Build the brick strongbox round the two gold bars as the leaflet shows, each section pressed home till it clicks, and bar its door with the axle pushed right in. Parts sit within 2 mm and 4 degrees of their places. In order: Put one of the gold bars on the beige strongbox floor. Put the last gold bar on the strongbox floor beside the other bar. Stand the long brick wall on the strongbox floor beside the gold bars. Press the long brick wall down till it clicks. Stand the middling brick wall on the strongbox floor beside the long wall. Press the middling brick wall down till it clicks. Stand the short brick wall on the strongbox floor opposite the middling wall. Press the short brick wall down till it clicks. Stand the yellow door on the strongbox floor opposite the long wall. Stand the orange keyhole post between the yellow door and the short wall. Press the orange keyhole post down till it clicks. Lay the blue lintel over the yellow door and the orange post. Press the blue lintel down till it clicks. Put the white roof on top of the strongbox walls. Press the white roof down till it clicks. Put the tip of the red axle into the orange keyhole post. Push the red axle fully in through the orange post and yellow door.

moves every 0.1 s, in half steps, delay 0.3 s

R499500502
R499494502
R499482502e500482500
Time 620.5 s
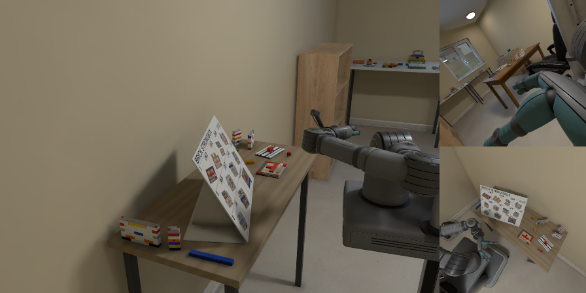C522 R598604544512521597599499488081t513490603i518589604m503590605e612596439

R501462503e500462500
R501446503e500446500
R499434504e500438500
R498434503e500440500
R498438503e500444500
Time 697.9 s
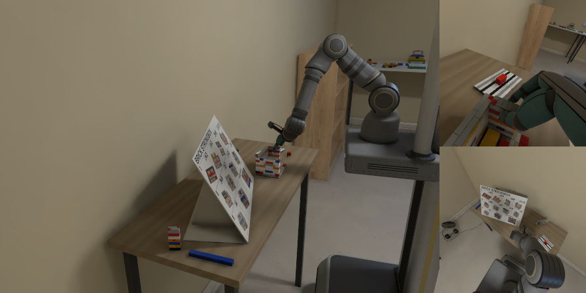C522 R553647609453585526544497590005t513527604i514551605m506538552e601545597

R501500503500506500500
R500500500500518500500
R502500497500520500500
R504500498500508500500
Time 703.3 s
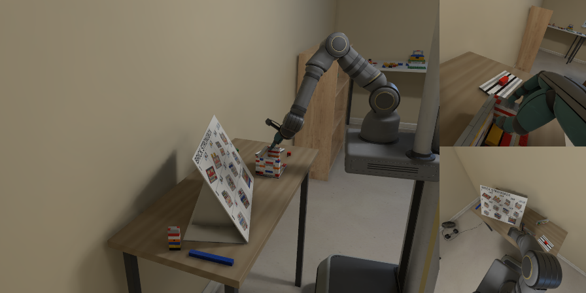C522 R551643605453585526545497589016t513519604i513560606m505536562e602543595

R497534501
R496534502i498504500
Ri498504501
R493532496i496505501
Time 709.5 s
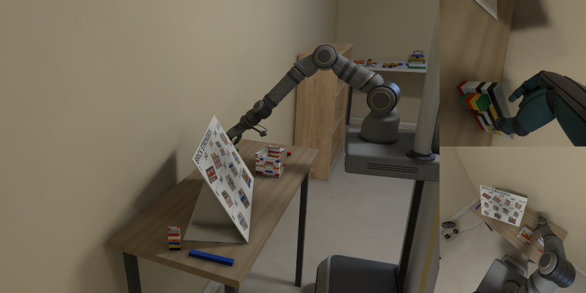C522 R507648626479584550408500461019t513517604i513562605m505536562e599555611

hold
hold
hold
Rt500505500i500494500
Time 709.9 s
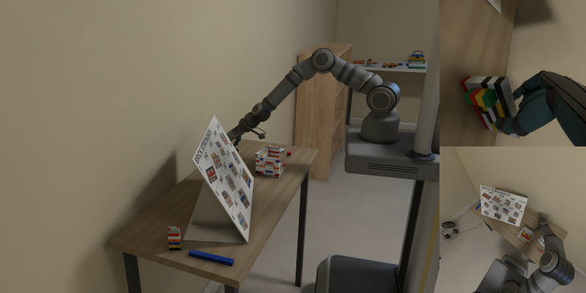C522 R506651628479584550408500461019t513517604i513562605m505536562e598559613

hold
Ri500494500
Rt500504500i500494500
Rt500503500i500494500
Rt500503500i501494500
Rt500503500i501494500
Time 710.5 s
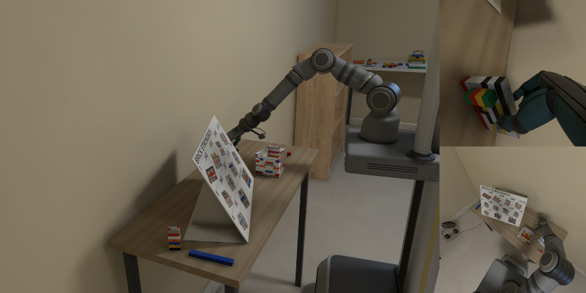C522 R506651628479584550408500461012t513522604i513557606m505536562e598559613

Rt500504500i501494500
Rt499500500i500497499
Rt500504499i501494498m500500499
R502500501t500509497i501491496m501500497
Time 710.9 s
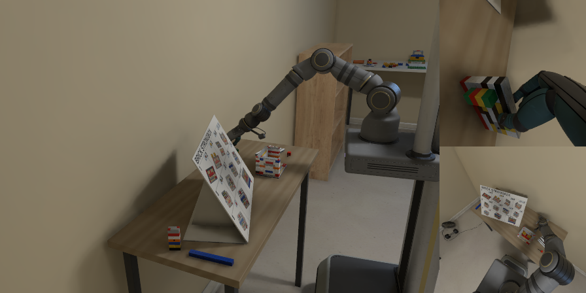C522 R506651628479584550408500461006t513525604i513551606m505536562e598559613

Rt501512496i501490496
R504486501500502500500m500500497
R511460502500504500500i502489496m500500497
R534432506500512500500t501511497
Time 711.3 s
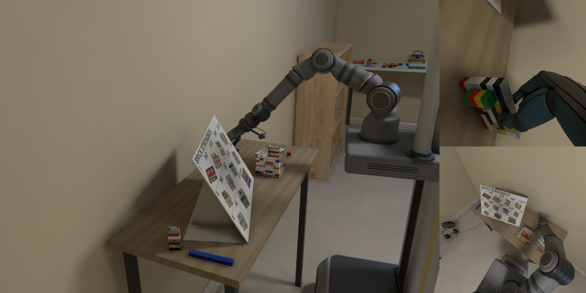C522 R506651628479584550408500461005t513525604i514548605m505536561e598559613

R567414511500524500500m500500497e550412464
R599410513500538500500e566398455
R623416509500550500500e576398442
R636428496500558500500m500500498e579406430
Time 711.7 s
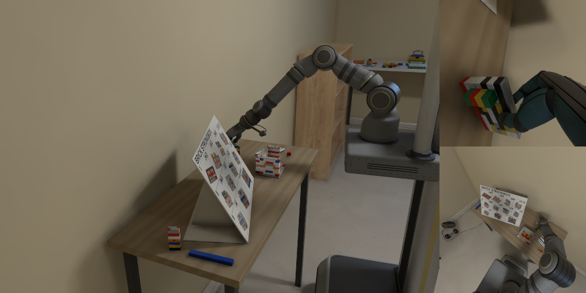C522 R508646628480584551407500463004t513526604i513549605m505536558e600554611

R644440478501564498500e579420423
R642454452499566497500
R636468429499566497500m500501498
R622482406499562497500
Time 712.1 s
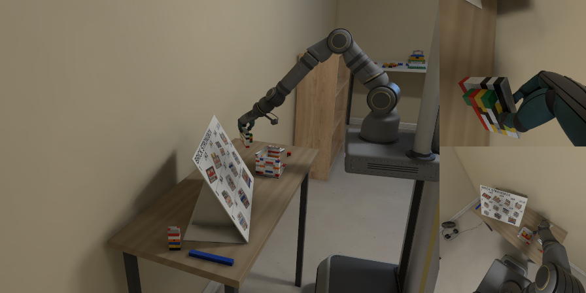C522 R525632629491584554401499486004t513526604i514549605m505537555e611538603

R605494385499552497500
R578514374499540497500
R554540375501526498500
R528566396501516498500
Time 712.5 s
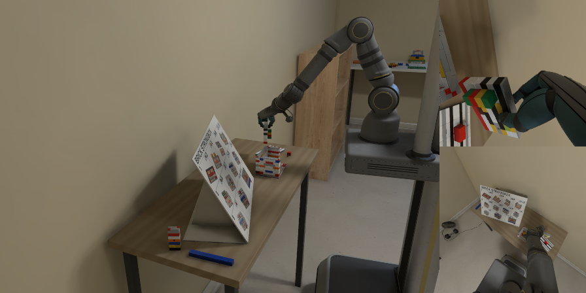C522 R547626620511584553402499521005t513526604i514549605m505537553e623529592

R506586430501510498500
R494588462
R490578486
R492554497
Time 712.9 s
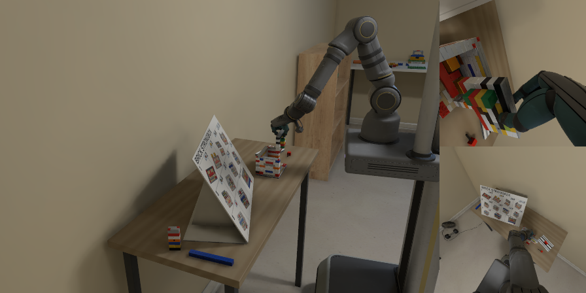C522 R558631600520584550408499538005t513526604i514549605m505538553e620529586

R496530499
hold
R499504502
hold
